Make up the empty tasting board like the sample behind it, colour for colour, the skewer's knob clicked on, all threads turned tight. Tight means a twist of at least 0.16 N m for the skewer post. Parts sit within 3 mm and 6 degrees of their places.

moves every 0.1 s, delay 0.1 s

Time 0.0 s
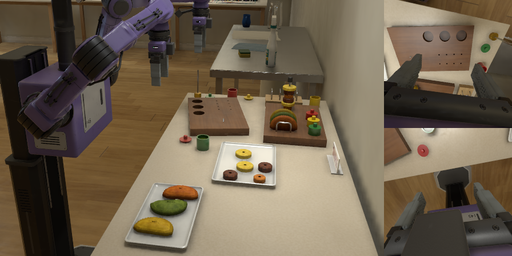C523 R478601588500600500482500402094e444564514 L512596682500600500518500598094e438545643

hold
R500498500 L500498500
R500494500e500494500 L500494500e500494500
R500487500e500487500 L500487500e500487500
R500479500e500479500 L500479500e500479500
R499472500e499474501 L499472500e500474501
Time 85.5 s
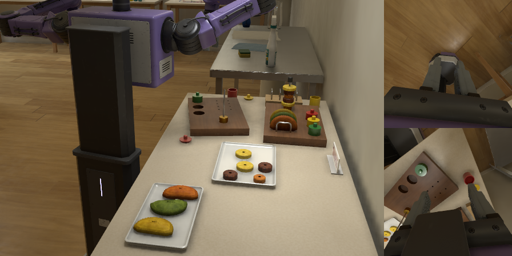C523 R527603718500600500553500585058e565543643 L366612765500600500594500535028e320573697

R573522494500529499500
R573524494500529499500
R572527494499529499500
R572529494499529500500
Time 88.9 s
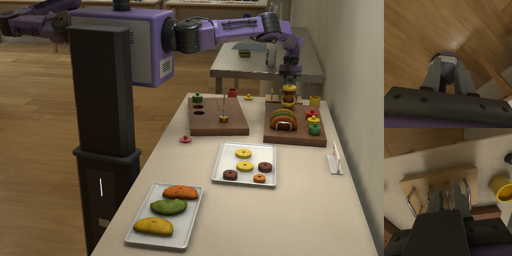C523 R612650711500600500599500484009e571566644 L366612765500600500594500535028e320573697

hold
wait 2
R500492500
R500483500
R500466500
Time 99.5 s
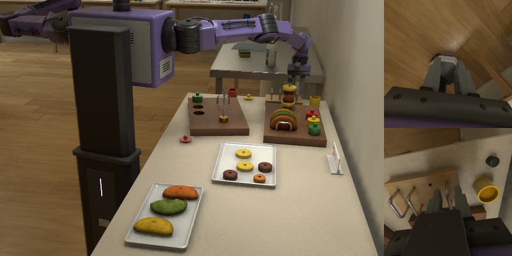C523 R621650710500600500599500484026e570569648 L366612765500600500594500535028e320573697

hold
R500500500500500500474
hold
hold
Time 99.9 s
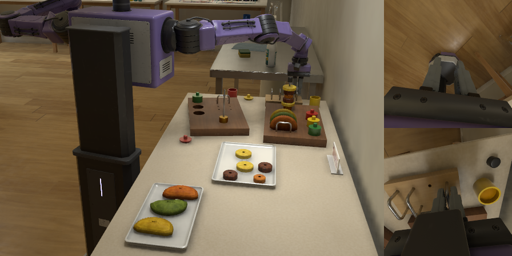C523 R621650710500600500599500484005e570569649 L366612765500600500594500535028e320573697

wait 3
R500492500
R500483500
R500468500e502488488
R496457499500498500500
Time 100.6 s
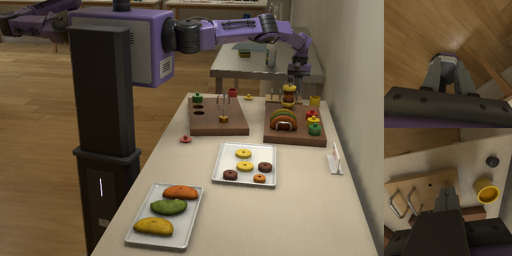C523 R621649710500600500599500484005e570568648 L366612765500600500594500535028e320573697

R479453497500488500500
R459456494500476500500
R441468491500465500500
R431479490500460500500
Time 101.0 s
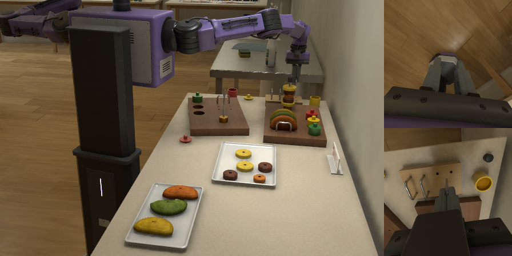C523 R616635709500600500600500494005e572562640 L366612765500600500594500535028e320573697

R426492489499457501500
R423500489499456501500
R423506489499455501500e502509473
R422509489499455501500e502512480
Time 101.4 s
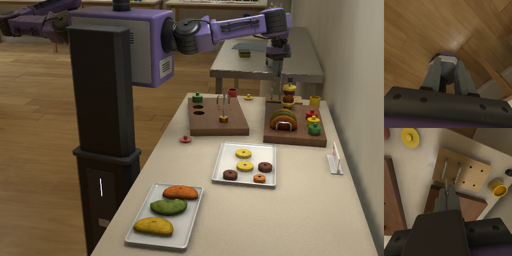C523 R597630706501600500594499533005e573560626 L366612765500600500594500535028e320573697

R422511489500454501500e501510487
R423512489499455501500e501507492
R423513489500455501500e500503500
R424515489499455501500
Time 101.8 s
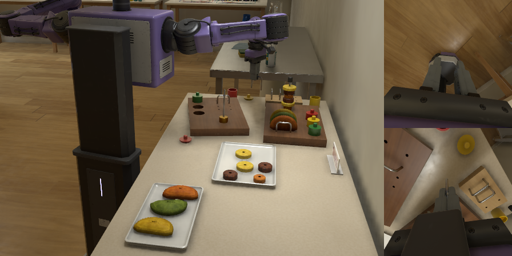C523 R572632703501600500567499574005e574563620 L366612765500600500594500535028e320573697

R426517489500457501500
R430518489500460501500
R443515491500467501500
R459512493500476501500
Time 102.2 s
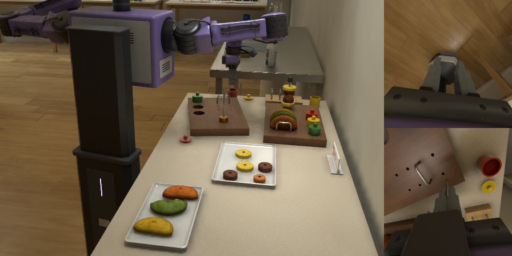C523 R548637700501600500524500597005e574562624 L366612765500600500594500535028e320573697

R476508496500486500500
hold
hold
hold
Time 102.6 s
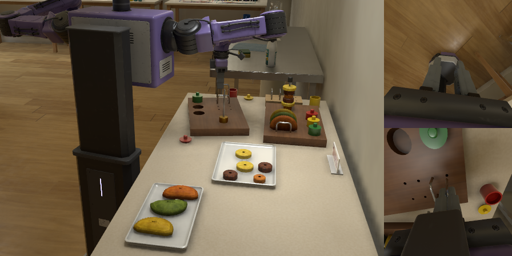C523 R535641698501600501497499600005e574561628 L366612765500600500594500535028e320573697

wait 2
R500502500500500501500
R500504500
R500506501
R500507501501500500500
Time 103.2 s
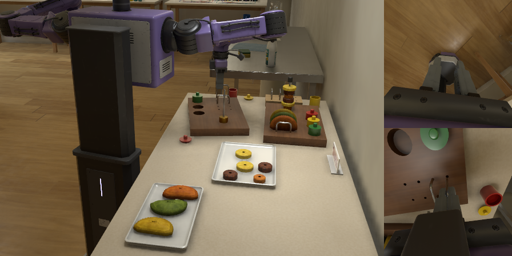C523 R534641698500600501497499600005e574562628 L366612765500600500594500535028e320573697

R500507501
R500507500
R500507500
R500507499
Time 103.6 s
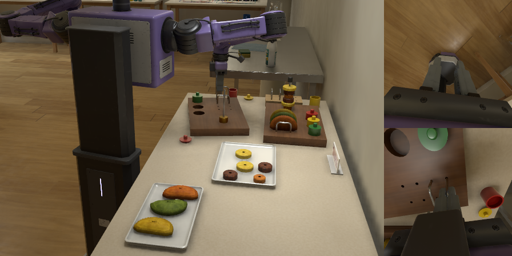C523 R534644699500600501497499600005e574562628 L366612765500600500594500535028e320573697

R500507500
R500507500
R500507500
R500507500
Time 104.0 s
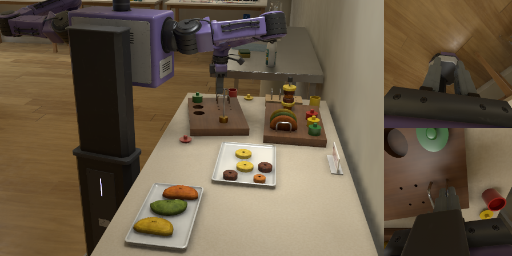C523 R534646698500600501497499600005e574563629 L366612765500600500594500535028e320573697

R500507500
R500507500
R500507500
R500507499
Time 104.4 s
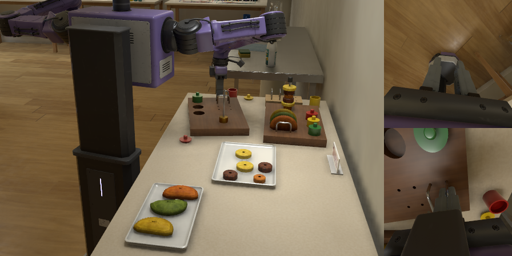C523 R534649698500600501497499600005e574563630 L366612765500600500594500535028e320573697

R500505499
hold
hold
hold
